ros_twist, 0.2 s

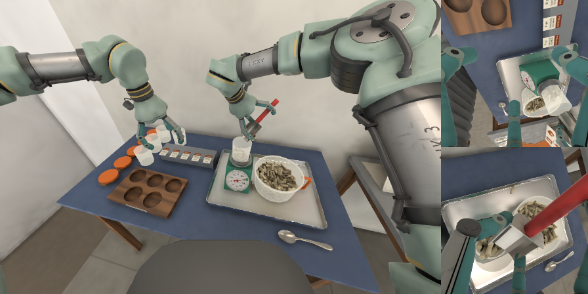R 610 -125 1076, 35 -51 -78, -84 -55 -2, 88, tips 0 -11 147, 67 41 145, -54 42 145. L 514 185 1069, 10 -15 -98, 99 13 9, 96, tips 0 56 147, 48 -28 147, -49 -28 147. Base. Head 0 40. Camera 112 1 1368, 76 0 -65, 0 -100 0

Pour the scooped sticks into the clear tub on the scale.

right_twist: {linear: {x: 0.000, y: 0.000, z: 0.000}, angular: {x: 0.00, y: 0.00, z: 0.00}}
right_gripper: {position: 0.074}
right_thumb: {thumb_x: 0.000, thumb_y: 0.000, thumb_z: 0.000}
right_index: {index_x: 0.000, index_y: 0.000, index_z: 0.000}
right_middle: {middle_x: 0.000, middle_y: 0.000, middle_z: 0.000}
left_twist: {linear: {x: 0.000, y: 0.000, z: 0.000}, angular: {x: 0.00, y: 0.00, z: 0.00}}
left_gripper: {position: 0.096}
left_thumb: {thumb_x: 0.000, thumb_y: 0.000, thumb_z: 0.000}
left_index: {index_x: 0.000, index_y: 0.000, index_z: 0.000}
left_middle: {middle_x: 0.000, middle_y: 0.000, middle_z: 0.000}
cmd_vel: {linear: {x: 0.000, y: 0.000}, angular: {z: 0.00}}
head: {pan: 0.00, tilt: 0.00}
